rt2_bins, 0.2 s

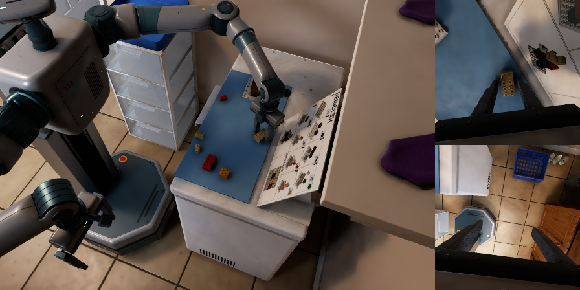R 393 -408 1082, 0 0 -100, 0 -100 0, 128. L 701 225 879, 0 1 -100, 89 -46 -1, 50. Base. Camera 768 -540 1927, -17 52 -84, 94 34 1

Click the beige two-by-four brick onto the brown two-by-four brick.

0 128 128 128 128 128 128 0 128 128 128 127 128 128 234 128 128 128
